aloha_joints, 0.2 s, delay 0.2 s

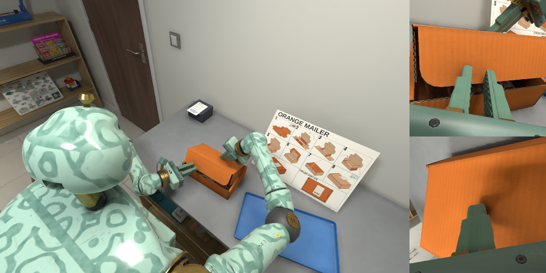R joints 80 22 -69 74 119 -86 69, 575 -23 952, -1 58 -81, 1 -81 -58, 0. L joints 77 35 -117 133 -2 -100 134, 450 56 942, 91 -37 -17, -37 -93 0, 16. Torso joints 299. Base. Camera 51 -277 1657, 58 40 -71, 59 -81 2
[1.344, 0.618, -2.042, 2.317, -0.040, -1.745, 2.339, 0.14, 1.398, 0.392, -1.203, 1.295, 2.083, -1.494, 1.207, 0.00, 0.299, 0.000, 0.000, 0.000]

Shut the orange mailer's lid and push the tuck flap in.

[1.395, 0.607, -2.053, 2.218, -0.048, -1.630, 2.353, 0.14, 1.390, 0.396, -1.207, 1.306, 2.076, -1.488, 1.209, 0.00, 0.298, 0.000, 0.000, 0.000]
